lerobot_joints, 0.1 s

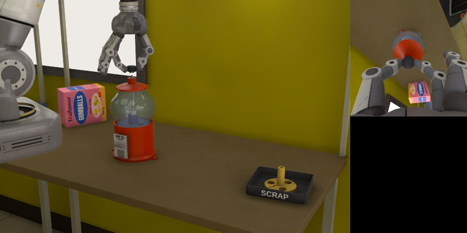R joints 3 19 32 102 -32 73 -148, 533 200 310, 0 -1 -100, -94 33 0, 25, tips 0 -27 175, 30 95 177, 0 21 177, -30 94 176. Torso joints 729. Camera -275 -1084 591, 58 76 -29, 79 -61 -1
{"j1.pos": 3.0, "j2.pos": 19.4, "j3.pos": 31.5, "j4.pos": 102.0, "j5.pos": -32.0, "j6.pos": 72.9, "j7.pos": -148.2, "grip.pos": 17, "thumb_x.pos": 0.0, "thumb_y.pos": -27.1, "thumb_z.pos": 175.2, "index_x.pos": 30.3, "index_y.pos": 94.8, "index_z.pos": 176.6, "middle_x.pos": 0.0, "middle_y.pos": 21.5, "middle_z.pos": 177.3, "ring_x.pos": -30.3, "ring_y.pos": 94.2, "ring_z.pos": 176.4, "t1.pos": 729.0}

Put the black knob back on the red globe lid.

{"j1.pos": 3.0, "j2.pos": 19.4, "j3.pos": 31.6, "j4.pos": 102.1, "j5.pos": -31.9, "j6.pos": 72.7, "j7.pos": -148.0, "grip.pos": 7, "thumb_x.pos": 0.0, "thumb_y.pos": -6.8, "thumb_z.pos": 167.4, "index_x.pos": 30.3, "index_y.pos": 95.5, "index_z.pos": 176.0, "middle_x.pos": 0.0, "middle_y.pos": -7.8, "middle_z.pos": 164.6, "ring_x.pos": -30.3, "ring_y.pos": 94.0, "ring_z.pos": 176.4, "t1.pos": 729.0}
